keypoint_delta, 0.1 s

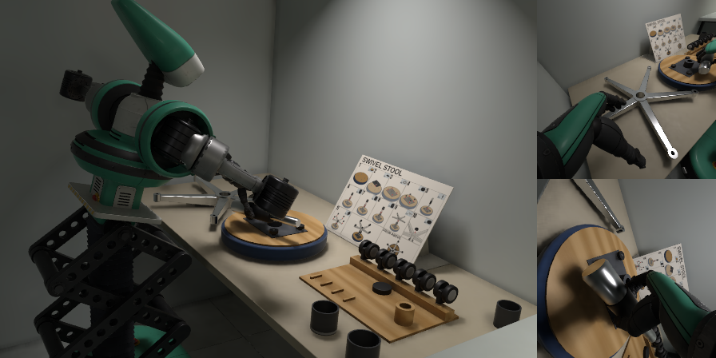R -2 639 1731, 38 89 -27, 61 -2 79, 41, tips 16 18 124, 24 73 125, 7 75 125, -10 43 56, -22 42 51. L -365 532 2170, 12 87 -47, -97 0 -26, 96, tips 15 12 123, 21 -106 124, 4 -106 125, -12 -107 122, -28 -104 102. Base. Camera 761, 2 29 96, 100 -5 0

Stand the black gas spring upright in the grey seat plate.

R522477486484511527464514504t503550478i497473491m499473489r500501500l501499500 L500500500 B500500500
